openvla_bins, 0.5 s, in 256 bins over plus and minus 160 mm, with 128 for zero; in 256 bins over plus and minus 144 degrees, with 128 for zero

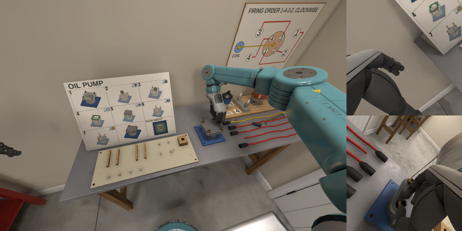R 206 20 578, -1 71 70, 22 69 -69, 8, tips 17 30 106, 18 64 108, 6 43 74. L -473 155 314, 0 71 70, 25 68 -69, 96, tips 15 12 123, 21 -106 124, 4 -106 125. Base. Head -14 44. Camera 481, 0 -71 -70

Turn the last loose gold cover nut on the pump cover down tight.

128 128 128 128 125 125 10 128 127 128 128 122 128 128 128 128 128 128 128 128 128 128 255 128 128 128 128 128 128 128 128 128 128 128 128 128 128
